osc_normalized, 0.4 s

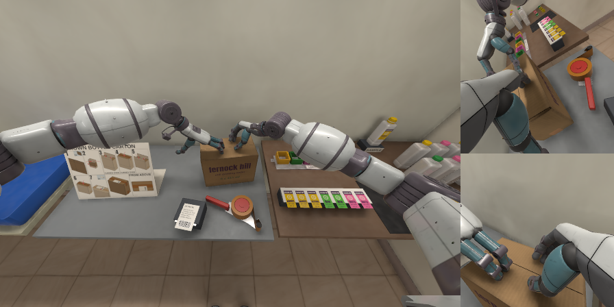R 712 -24 1012, -7 50 -86, 95 29 8, 38, tips 22 30 153, 34 88 155, 10 90 154. L 649 144 997, 4 11 -99, -15 98 11, 119, tips 21 44 130, 30 -159 130, 7 -159 132. Base. Head 0 46. Camera 128 0 1534, 70 0 -72, 0 -100 0

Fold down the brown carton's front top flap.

[0.000, 0.000, 0.000, 0.000, 0.000, 0.000, 0.27, -0.001, -0.015, 0.003, 0.000, 0.000, 0.000, -0.004, -0.009, 0.005, -0.002, 0.002, 0.309, 0.000, 0.000, 0.000, -1.00, 0.000, 0.000, 0.000, 0.000, 0.000, 0.000, -0.016, -0.018, -0.011, 0.000, 0.000, 0.000, 0.000, 0.000]
